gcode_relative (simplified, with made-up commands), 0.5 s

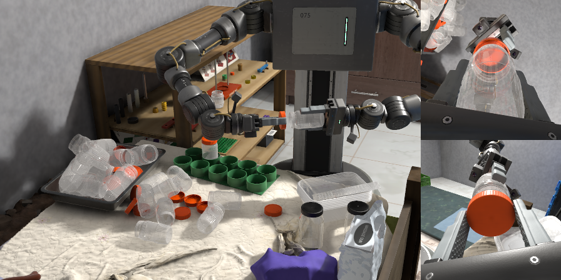R 514 -115 268, -26 97 0, 90 24 35, 54. L 495 -47 267, 26 -97 0, 28 7 96, 53. Base. Camera 1983 2 923, -88 -20 -44, -20 98 -5

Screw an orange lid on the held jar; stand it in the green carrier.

T1 G91 G1 X-4.5 Y21.6 Z-1.2 A-0.1 B0.6 C0.0 S44.6
T2 G91 G1 X0.1 Y0.0 Z0.4 A0.2 B-0.5 C0.1 S44.2
